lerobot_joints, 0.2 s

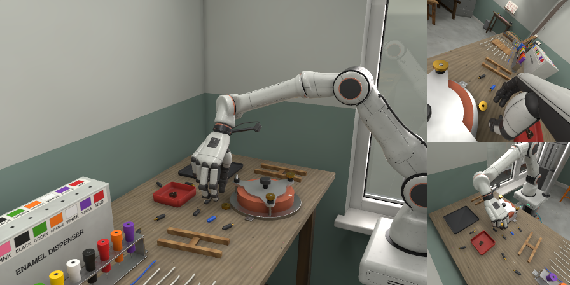R joints -3 33 78 14 87 -127, 658 162 52, -1 0 -100, -2 100 0, 42, tips 21 35 177, 34 98 178, 9 98 178, -14 57 94, -30 56 84. Torso joints 353. Base. Camera 41 1217 648, 48 -81 -33, -86 -51 -1
{"j1.pos": -2.5, "j2.pos": 32.8, "j3.pos": 77.6, "j4.pos": 13.8, "j5.pos": 87.1, "j6.pos": -126.8, "grip.pos": 31, "thumb_x.pos": 21.0, "thumb_y.pos": 34.9, "thumb_z.pos": 176.5, "index_x.pos": 33.6, "index_y.pos": 98.1, "index_z.pos": 177.8, "middle_x.pos": 9.0, "middle_y.pos": 98.1, "middle_z.pos": 177.9, "ring_x.pos": -13.9, "ring_y.pos": 57.2, "ring_z.pos": 93.9, "little_x.pos": -30.1, "little_y.pos": 55.6, "little_z.pos": 84.5, "t1.pos": 353.3, "forward.pos": 0.0, "left.pos": 0.0, "turn_left.pos": 0.0}

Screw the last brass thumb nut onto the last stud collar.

{"j1.pos": -2.6, "j2.pos": 33.7, "j3.pos": 76.2, "j4.pos": 12.2, "j5.pos": 89.9, "j6.pos": -129.7, "grip.pos": 31, "thumb_x.pos": 21.1, "thumb_y.pos": 34.9, "thumb_z.pos": 176.5, "index_x.pos": 33.6, "index_y.pos": 98.2, "index_z.pos": 177.8, "middle_x.pos": 8.9, "middle_y.pos": 98.7, "middle_z.pos": 177.9, "ring_x.pos": -14.0, "ring_y.pos": 57.3, "ring_z.pos": 93.7, "little_x.pos": -30.3, "little_y.pos": 56.2, "little_z.pos": 83.9, "t1.pos": 353.2, "forward.pos": 0.1, "left.pos": 0.0, "turn_left.pos": 0.0}
